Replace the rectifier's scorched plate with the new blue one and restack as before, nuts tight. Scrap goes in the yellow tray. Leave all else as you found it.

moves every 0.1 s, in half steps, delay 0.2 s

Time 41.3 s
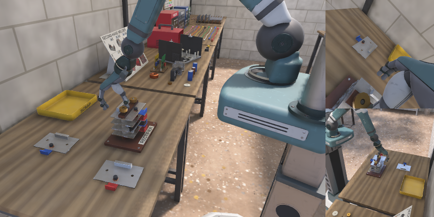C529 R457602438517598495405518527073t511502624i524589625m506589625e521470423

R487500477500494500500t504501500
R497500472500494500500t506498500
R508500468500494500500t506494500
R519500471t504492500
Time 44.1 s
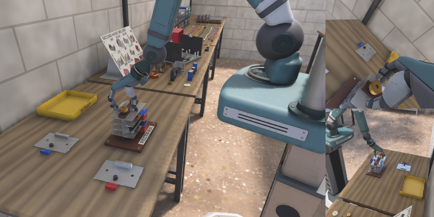C529 R467600431500600500403500525049t515515624i524578625m506578625e526465420

Rt500504500i500495500m500495500
Rt500504500i500495500m500495500
Rt500504500i500495500m500495500
Rt500504500i500495500m500495500
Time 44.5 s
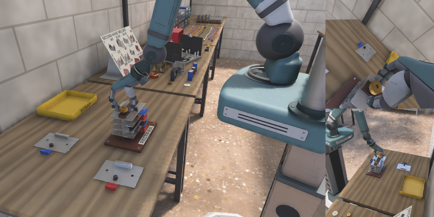C529 R467600431500600500403500525037t515519624i524572625m506572625e526465420

Rt500504500i500495500m500495500
Rt500504500i500495500m500495500
Rt500504500i500501500m500495500
Rt500504500i500501500m501495500
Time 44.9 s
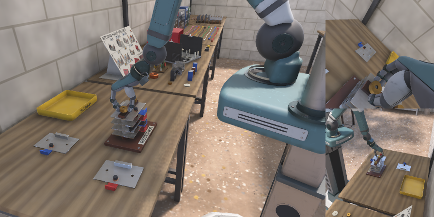C529 R467600431500600500403500525027t515524624i524566626m506566625e526465420

Rt500503499i500496499m500498499
Rt500508498i499493498m500496497
R500498498t501511497i499492498m500494497
R500486498t501513497i499492498m500493497
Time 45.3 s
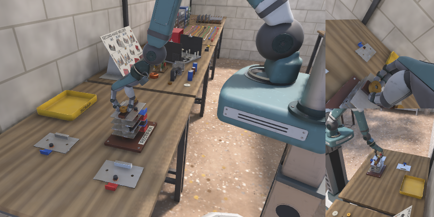C529 R467600431500600500403500525023t516526624i524566626m506563626e526465420

R500472498
R490464490500496500500
R479466477500494500500
R460486462500488500500t501513496
